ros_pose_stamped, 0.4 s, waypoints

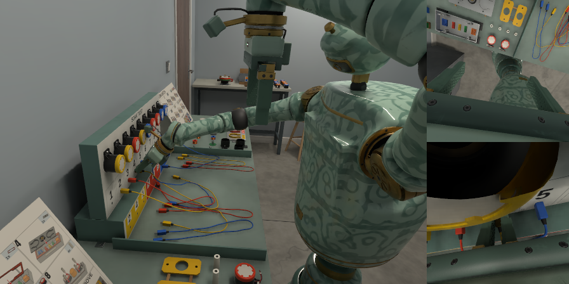R 690 -223 125, 71 -5 -71, -6 -100 0, 12. L 349 220 491, 0 0 -100, 0 -100 0, 110. Base. Camera 431 711 620, -1 -93 -38, -100 0 4
right_pose: {position: {x: 0.6904, y: -0.2229, z: 0.1248}, orientation: {x: 0.923, y: -0.029, z: 0.384, w: 0.012}}
right_gripper: {position: 0.0117}
left_pose: {position: {x: 0.3492, y: 0.2199, z: 0.4907}, orientation: {x: 1.000, y: 0.002, z: -0.001, w: 0.001}}
left_gripper: {position: 0.1100}
base: {forward: 0.0000, left: 0.0000, turn_left: 0.000}

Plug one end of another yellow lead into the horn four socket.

right_pose: {position: {x: 0.6904, y: -0.2229, z: 0.1248}, orientation: {x: 0.923, y: -0.029, z: 0.382, w: 0.012}}
right_gripper: {position: 0.0217}
left_pose: {position: {x: 0.3476, y: 0.2199, z: 0.4919}, orientation: {x: 1.000, y: 0.002, z: 0.000, w: 0.001}}
base: {forward: -0.0006, left: 0.0001, turn_left: -0.001}
